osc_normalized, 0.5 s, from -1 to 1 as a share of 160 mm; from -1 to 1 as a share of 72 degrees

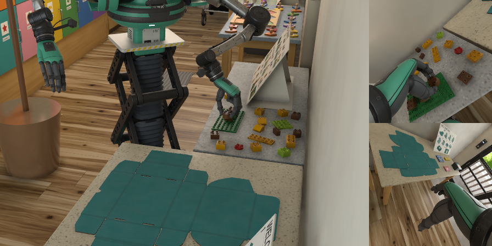R 328 -461 241, 0 0 -100, 100 0 0, 96, tips 15 -12 123, 21 106 124, 4 106 125, -13 107 122, -28 104 102. L 449 134 66, 3 -4 -100, -73 -68 1, 23, tips 15 -25 124, 24 -64 125, 7 -63 126, -10 -41 57, -22 -41 52. Base. Camera 1891 -763 843, -81 40 -44, 44 90 2

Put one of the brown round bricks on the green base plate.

[0.000, 0.000, 0.000, 0.000, 0.000, 0.000, -1.00, 0.000, 0.000, 0.000, 0.000, 0.000, 0.000, 0.000, 0.000, 0.000, 0.000, 0.000, 0.000, 0.000, 0.000, 0.000, -0.047, 0.009, -0.074, -0.003, 0.001, 0.032, 0.81, 0.000, 0.000, 0.000, 0.000, 0.000, 0.000, 0.000, 0.000, 0.000, 0.003, -0.014, -0.006, 0.000, 0.000, 0.000, 0.000, 0.000, 0.000]
